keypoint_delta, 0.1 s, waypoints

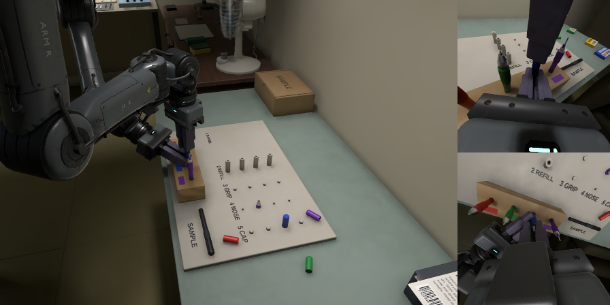R -108 495 698, 0 100 0, 70 0 -71, 12. L -118 549 703, 86 34 -38, -40 0 -92, 11. Base. Camera 1409, 0 60 80, 100 0 0

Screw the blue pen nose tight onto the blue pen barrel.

R500500500512499502489499498 L499500500505500511496500492 B500501500
